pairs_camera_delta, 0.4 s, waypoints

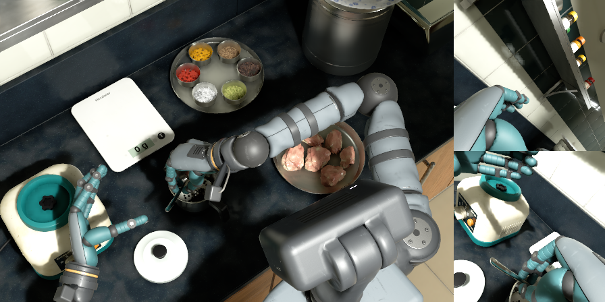R -90 72 1268, -17 57 80, -88 -45 13, 3, tips 15 38 124, 24 55 126, 7 55 125, -10 42 58, -22 41 52. L -190 80 1127, 76 -62 20, 65 74 -15, 96, tips 15 12 123, 21 -106 124, 4 -106 125, -13 -107 122, -28 -104 102. Camera 2132, 1 -49 -87

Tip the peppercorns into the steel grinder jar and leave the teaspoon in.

R: position x=+4 y=-10 z=-4 rotation rx=-14.5 ry=-7.1 rz=+3.4 grip=-3 thumb thumb_x=+1 thumb_y=+6 thumb_z=-2 index index_x=-1 index_y=-3 index_z=-1 middle middle_x=+0 middle_y=-3 middle_z=-2 ring ring_x=+0 ring_y=-1 ring_z=+0 little little_x=+0 little_y=+0 little_z=+0 | L: position x=+0 y=+0 z=+0 rotation rx=+0.0 ry=-0.1 rz=+0.0
